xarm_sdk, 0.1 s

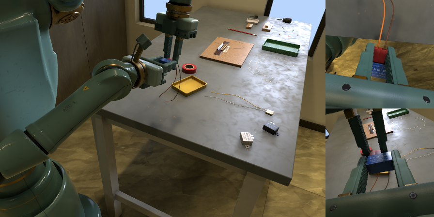R 338 380 996, -4 98 -17, 100 4 0, 37. L 329 418 991, 1 -17 -98, 100 4 0, 19. Camera 728 -144 1322, -48 64 -60, 78 62 3
right.set_servo_cartesian([337.8, 380.1, 995.6, 178.7, -80.1, 93.6])
right.set_gripper_position(284)
left.set_servo_cartesian([329.0, 417.6, 990.6, -180.0, 10.0, 92.5])
left.set_gripper_position(148)

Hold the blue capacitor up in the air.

right.set_servo_cartesian([338.6, 375.2, 995.9, 178.9, -80.0, 93.5])
right.set_gripper_position(3)
left.set_servo_cartesian([329.4, 422.1, 990.4, -180.1, 9.2, 92.5])
left.set_gripper_position(0)
